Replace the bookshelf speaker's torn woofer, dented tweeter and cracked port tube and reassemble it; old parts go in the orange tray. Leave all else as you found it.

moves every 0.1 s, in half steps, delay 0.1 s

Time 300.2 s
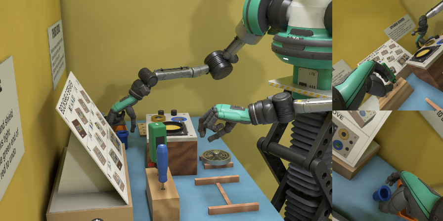C518 R456631604500600498401500485059t515510624i524584626m506584625r490540566l479539559e550581655 L527604514443581513579558481010t515466625i524440626m506441626r490460566l478461560e645557462

hold
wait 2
Rt500505500i500495500m500495500
Ri500491500
R500500500i500495500m500495500
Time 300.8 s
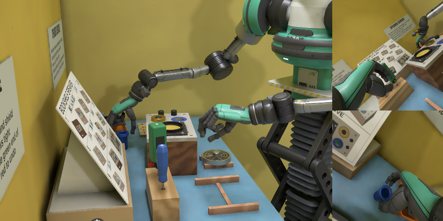C518 R456632604500600498401500485057t515511624i524583626m506583625r490540566l479539559e550581655 L527604514443581513579558481010t515466625i524440626m506441626r490460566l478461560e645557462

Rt500504500i500495500m500495500
Rt500504500
Rt500504500
Rt500510499i499494499m500496499r500500499l500500499
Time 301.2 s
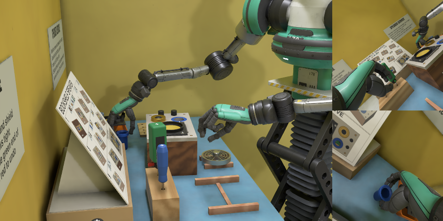C518 R455632604500600498401500485044t515516625i524575626m506576625r490540566l479539559e550581655 L527604514443581513579558481010t515466625i524440626m506441626r490460566l478461560e645557462

Rt502523495i499488497m500490497r500500497l500500497
Rt502529492i498484496m500486496
Rt502523494i499488497m500489497r500500497l501501497
Rt501518496i499489498m500491498r500500497l501501498
Rt501513498i499491499m500493499l501501498
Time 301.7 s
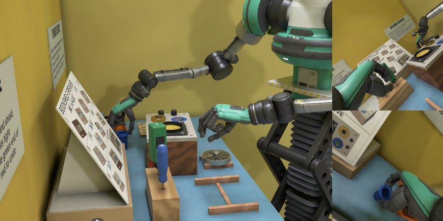C518 R455632604500600498401500485040t515519624i524574625m506575625r490540563l479540556e550581655 L527604514443581513579558481010t515466625i524440626m506441626r490460566l478461560e645557462

Rt501509498i499493499m500495499r500500497l500500498
R500488500t501512498i499492499m500493499l500500498
R501468501t501514498r500501497l500500498
R503446500l500501498
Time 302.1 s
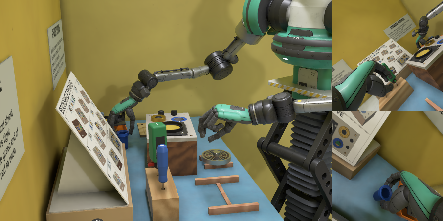C518 R456632604500600498401500485041t515518624i524573625m506574625r490540560l479540554e550581655 L527604514443581513579558481010t515466625i524440626m506441626r490460566l478461560e645557462

R507428499500498500500r500501498l500501498e490480521
R511414497500496500500e489476525
R517408497500494500500e490474527
R528410495500490500500m500493498r500501499
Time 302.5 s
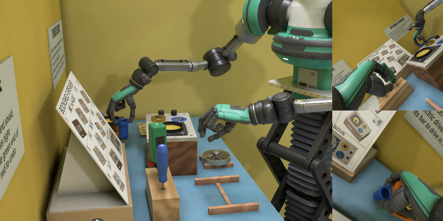C518 R457618604500600498401499484041t515518624i524573626m506574625r490541557l478541551e549577659 L527604514443581513579558481010t515466625i524440626m506441626r490460566l478461560e645557462

R542414492500484500500
R559422486500478500500
R578432485499472499500t502515497r499501499
R593448481500466497500
